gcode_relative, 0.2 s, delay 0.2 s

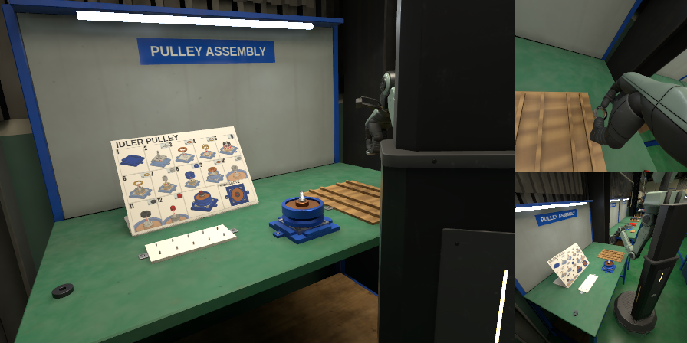R 546 139 140, 1 10 -100, 98 18 3, 14, tips 22 32 130, 23 77 131, 8 54 76, -13 51 68. Base. Camera -558 145 352, 91 34 -23, 34 -94 -7

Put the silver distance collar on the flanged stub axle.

G91 G1 X0.0 Y0.0 Z0.0 A0.0 B0.0 C0.0 S0.0
M100 (base) -12.6 -0.1 1.3
